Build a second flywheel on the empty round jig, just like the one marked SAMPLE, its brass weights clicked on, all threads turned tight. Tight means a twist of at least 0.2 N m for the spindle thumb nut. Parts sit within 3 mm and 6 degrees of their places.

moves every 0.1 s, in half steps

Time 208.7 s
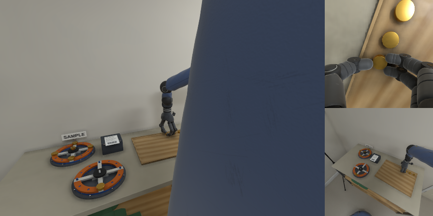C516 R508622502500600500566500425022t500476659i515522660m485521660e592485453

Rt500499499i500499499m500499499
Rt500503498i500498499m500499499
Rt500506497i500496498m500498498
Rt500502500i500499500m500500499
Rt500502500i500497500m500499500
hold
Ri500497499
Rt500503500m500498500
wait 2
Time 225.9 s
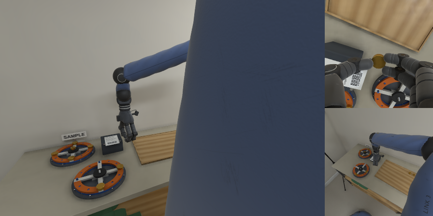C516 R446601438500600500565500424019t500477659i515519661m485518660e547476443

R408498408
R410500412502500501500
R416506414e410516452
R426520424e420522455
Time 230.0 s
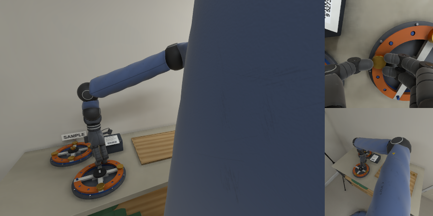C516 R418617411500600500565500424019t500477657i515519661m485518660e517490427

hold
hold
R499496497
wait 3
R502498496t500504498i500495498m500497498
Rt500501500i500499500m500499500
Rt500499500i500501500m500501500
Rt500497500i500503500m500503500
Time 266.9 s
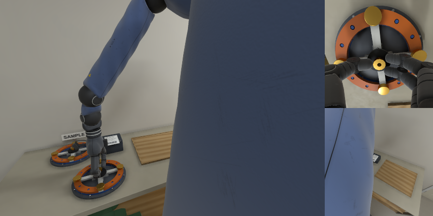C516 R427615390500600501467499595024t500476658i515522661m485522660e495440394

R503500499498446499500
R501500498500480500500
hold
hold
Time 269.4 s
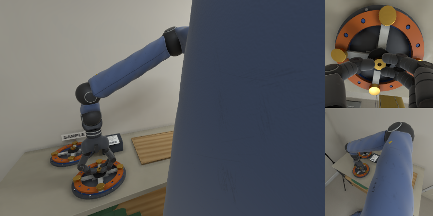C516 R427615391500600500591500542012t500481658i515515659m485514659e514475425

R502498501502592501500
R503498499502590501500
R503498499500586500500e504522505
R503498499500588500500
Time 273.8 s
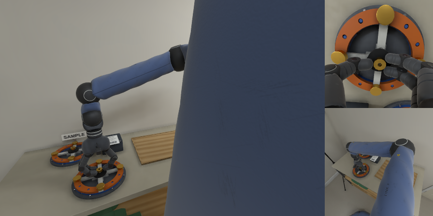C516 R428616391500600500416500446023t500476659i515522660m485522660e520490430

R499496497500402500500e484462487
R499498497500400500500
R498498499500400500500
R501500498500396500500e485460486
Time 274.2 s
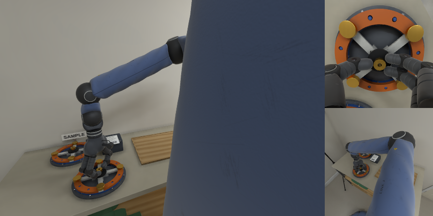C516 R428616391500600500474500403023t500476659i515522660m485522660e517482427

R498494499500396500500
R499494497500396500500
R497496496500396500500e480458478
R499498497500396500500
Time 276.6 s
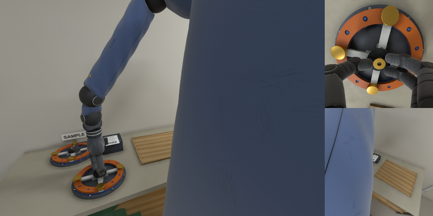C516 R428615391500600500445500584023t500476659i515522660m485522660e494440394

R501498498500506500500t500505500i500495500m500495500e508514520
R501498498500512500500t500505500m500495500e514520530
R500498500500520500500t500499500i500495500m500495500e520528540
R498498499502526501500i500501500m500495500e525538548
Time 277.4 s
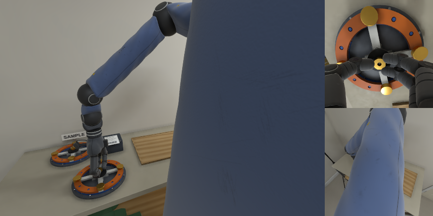C516 R428615390500600500492500600013t500480658i515516659m485515660e507457415

R499498497501592498500t500513493i500490496m500490495
R499498497501594498500t500513493
R498498499502592501500
R500498500502592501500
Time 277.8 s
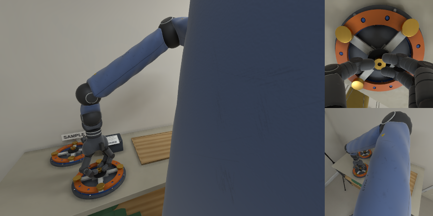C516 R427615390500600500557500582012t500481658i515515659m485515659e512467421

R500498500500592500500
R500498500500592500500
R500498500501592498500
R503498499501592498500
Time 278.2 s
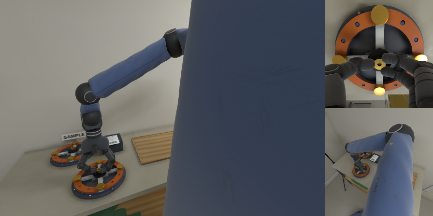C516 R427615391500600500596500527012t500480658i515515659m485514660e515477425

R503498499500588500500
R503498499502586501500e504520505
R503498499500588500500
R503498499500590500500
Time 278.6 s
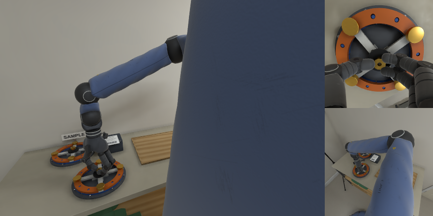C516 R427615391500600500593500463012t500480658i515515659m485514660e517483427

R503498499500592500500
R504498497500592500500
R504498497500592500500
R504498497500592500500e504528505
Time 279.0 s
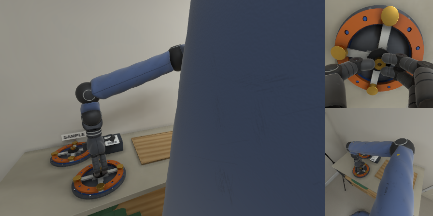C516 R427615391500600500547500412011t500481658i515515659m485515660e521492430

R504498497503592499500
R504498497503592499500
R503498495500592500500
R503498495500592500500
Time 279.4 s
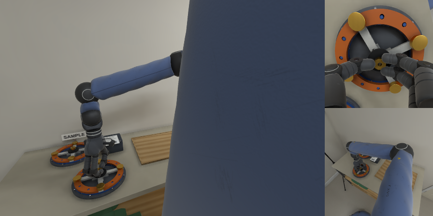C516 R427615391500600500480500402011t500481658i515515659m485515660e522498430

R503498495500590500500
R503498495502588501500e506522501
R503498495502588501500e500492500
R501498494500588500500e500496500
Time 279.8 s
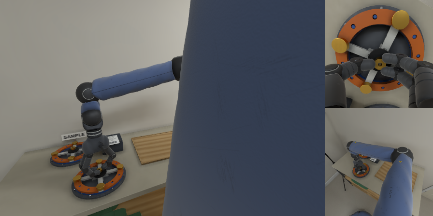C516 R428615391500600500423500436011t500481658i515515659m485515660e523502431

R501498494500588500500
R501498494500588500500e498498499
R500498496502588501500e496490498
R498498495502590501500
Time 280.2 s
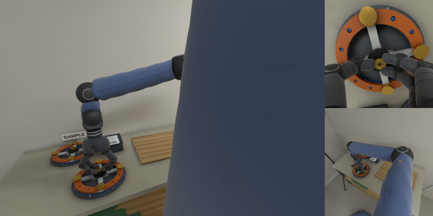C516 R428615391500600500400500496011t500481658i515516660m485515660e523502431

R498498495500590500500e496502498
R500498496500588500500e492486498
R500498496500588500500
R497498496500590500500
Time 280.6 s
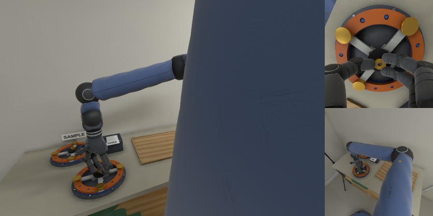C516 R428615391500600500419500559011t500481658i515515659m485515660e523503431

R499498497500578500500
R499498497500544500500e504528497
hold
hold
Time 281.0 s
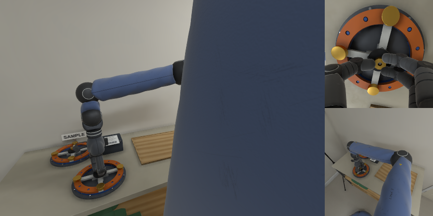C516 R428615391500600499446501584011t500481658i515515659m485515660e524508431

hold
R499498497502496501500t500507497i500494498m500493497e498494499
R499498497502490501500t500501500i500499500m500499500e494482499
R499498497500482500500t500499500i500501500m500501500
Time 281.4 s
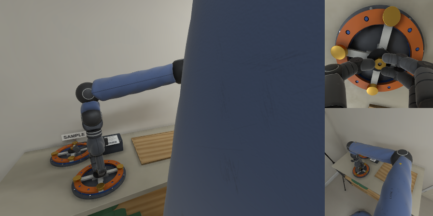C516 R428615391500600500443499582012t500481659i515516660m485515660e524505431

R499498497500472500500t500498500i500502500m500503500
R501500498500442500500t500497499i500503499m500504499
R501500498500414500500t500496500i500505500m500506500e492472498
R501498498500402500500i500505500m500505500
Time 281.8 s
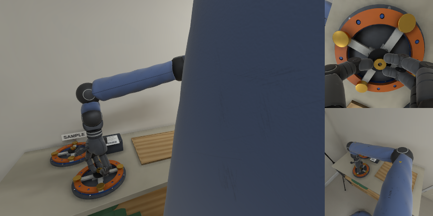C516 R428616391500600500415500552020t500477658i515520660m485520660e523501431

R499496497500402500500t500499500
R499498497498402499500i500501500m500501500e491464495
R500496500501400498500
R498496499500400500500
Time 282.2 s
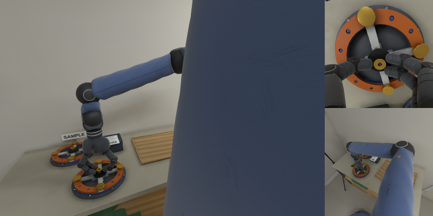C516 R428616391500600500402500481024t500476658i515523660m485523660e521493430

R499498497500402500500
R501496498500400500500e488460492
R499496497500400500500
R499496497498400499500
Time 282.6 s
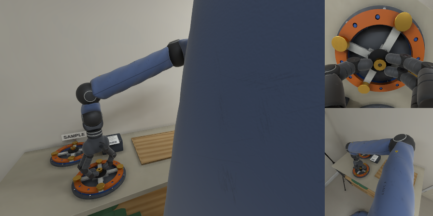C516 R428616391500600500441500419024t500476658i515523660m485523660e518485428

R498496499498400499500e483458485
R498498499500398500500
R498496499500396500500
R499496497500396500500
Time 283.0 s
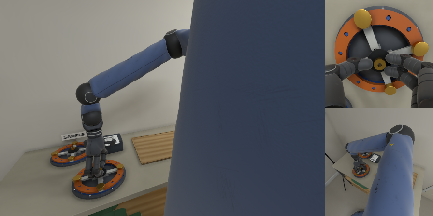C516 R428615391500600500513500401024t500476658i515523660m485523660e515475425

R499498497500396500500e480456478
R499498497500396500500
R498496495500396500500
R498498495500396500500e477456470
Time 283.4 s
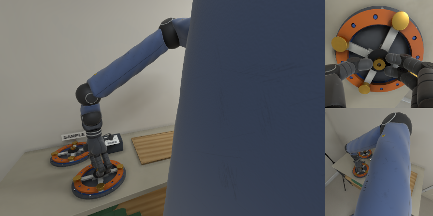C516 R427616391500600500579500439024t500476658i515523660m485523660e510466420

R499496497500396500500
R499496497500396500500
R499498497498394499500e477460466
R499496497498392499500
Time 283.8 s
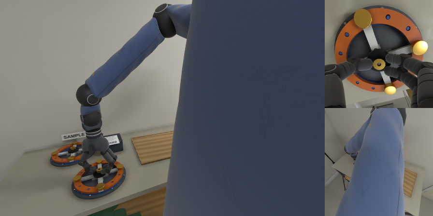C516 R427615391500600500599500513024t500476658i515523660m485523660e505455412

R500496496500392500500
R502496496499390502500e474460455
R502498496499392502500
R501498498500390500500
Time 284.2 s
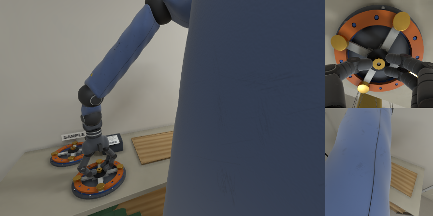C516 R427615391500600500559500581024t500476658i515523660m485523660e499445402

R501496498500394500500
R501496498500400500500
R501498498500404500500e487494482
R501498498498406499500e497506501
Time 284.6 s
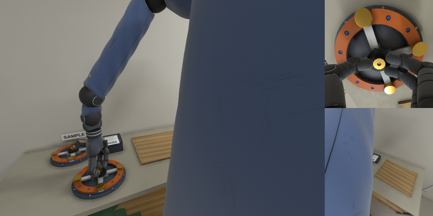C516 R427615390500600501486499599024t500476658i515523660m485523660e494440394

R503498499498410499500e501508507
R503498499500440500500e500508504
hold
hold
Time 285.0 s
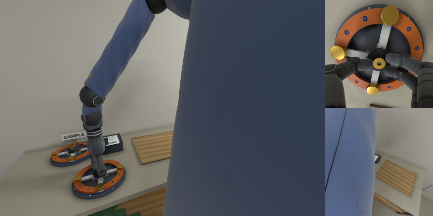C516 R428615391500600500445500584024t500476658i515523660m485523660e495440394

hold
R499498497500506500500t500504500i500497500m500497500e504514513
R499498497500512500500t500505500i500495500m500495500e511522526
R501498498500520500500m500495500e518530539
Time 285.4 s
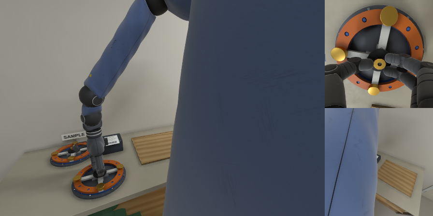C516 R428615390500600500449500586019t500479658i515520660m485520660e496442397

R501498498500528500500t500499500i500495500m500495500e526540551
R500498500500544500500t500498500i500500501m500495500e538562571
R499498497500560500500t500504498i500497499m500497499e549586585
R499500497503574499500t500510495i500494496m500495496e546590577
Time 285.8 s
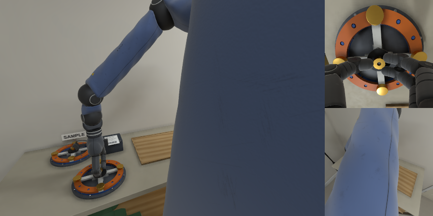C516 R427615390500600499478501598017t500478659i515518661m485516661e505453411

R501498498503586499500t500514493i500490495m500492495
R499498497501592498500i500491495
R499498497500594500500t500513494i500490496m500491496
R498498499502594501500
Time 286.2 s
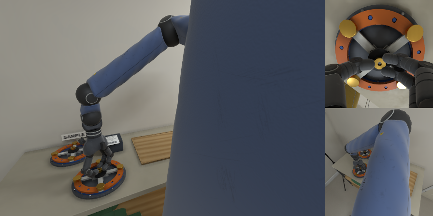C516 R427615390500600500543500590013t500481658i515516659m485515659e511466420

R500498500503592499500
R500498500501592498500i500490495e513544518
R500498500500592500500
R502498501500592500500
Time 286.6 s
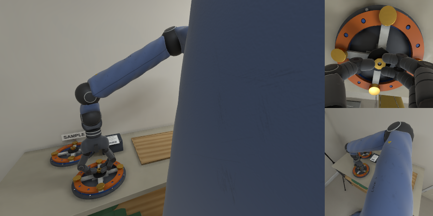C516 R427615391500600500591500542012t500481658i515516660m485515660e515475425

R503498499500592500500e512540513
R503498499501590498500
R503498499503586499500e503524504
R503498499502586501500
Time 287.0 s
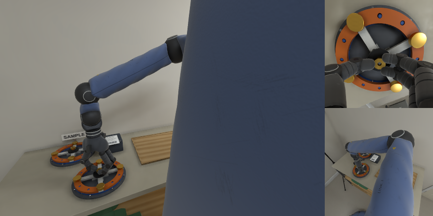C516 R427615391500600500597500477012t500481658i515515660m485515660e517482427

R503498499500590500500e511532510
R503498499500592500500
R504500497500592500500
R504500497500590500500
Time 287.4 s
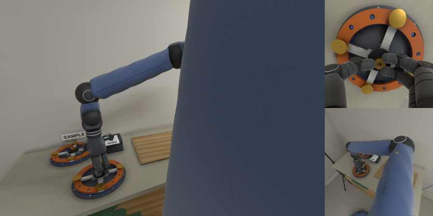C516 R427615391500600500561500420012t500481658i515515660m485515660e520489429

R504498497500592500500e506538505
R504498497500592500500
R503500495500592500500
R503500495500592500500
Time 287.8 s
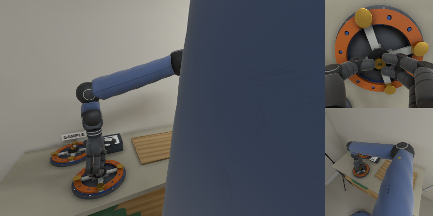C516 R427615391500600500496500400012t500481658i515515660m485515660e522497431

R503498495500592500500e506534501
R503498495501592498500
R503500495500588500500e498518499
R501500494500588500500m500490495e498496499
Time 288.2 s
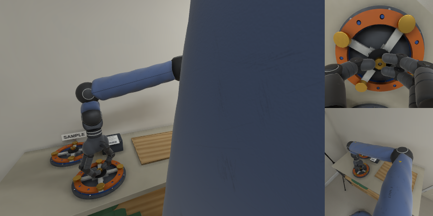C516 R428615391500600500434500425012t500481658i515515660m485516660e523502431

R501498494500588500500e498498499
R501498494500586500500
R501500494500588500500e500500500
R498500495500590500500e496492498
